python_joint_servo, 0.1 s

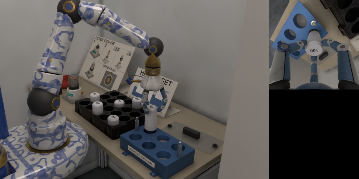R joints -25 25 -64 110 25 61 -62, 419 -186 165, 0 0 -100, 98 21 0, 44, tips 0 -29 146, 26 15 146, -26 15 146. Torso joints 531. Base. Camera -319 -881 673, 63 68 -39, 74 -67 2
arm.servo_j([-0.434, 0.428, -1.123, 1.914, 0.437, 1.073, -1.083])
arm.gripper.move(0.044)
arm.move_thumb(0.000, -0.029, 0.146)
arm.move_index(0.026, 0.015, 0.146)
arm.move_middle(-0.026, 0.015, 0.146)
torso.move(0.531)
base.move(0.000, 0.000, 0.000)

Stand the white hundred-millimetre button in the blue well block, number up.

arm.servo_j([-0.425, 0.436, -1.109, 1.933, 0.449, 1.046, -1.093])
arm.gripper.move(0.029)
arm.move_thumb(0.000, -0.018, 0.142)
arm.move_index(0.011, 0.006, 0.140)
arm.move_middle(-0.011, 0.007, 0.140)
